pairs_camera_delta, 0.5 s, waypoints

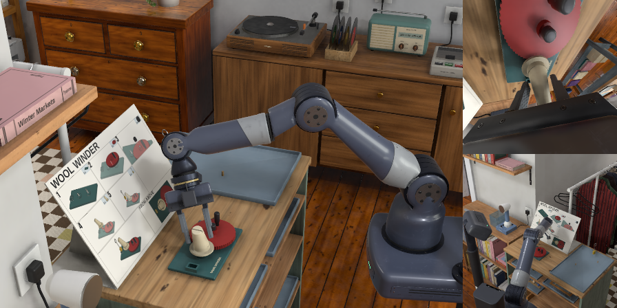R -78 198 1572, 24 97 0, 97 -24 4, 44. Base. Camera 1039, -1 -86 -51

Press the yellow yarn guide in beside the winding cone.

position x=-14 y=-74 z=+36 rotation rx=+9.8 ry=+9.0 rz=+11.9 | base forward=+0 left=+0 turn_left=+0.0
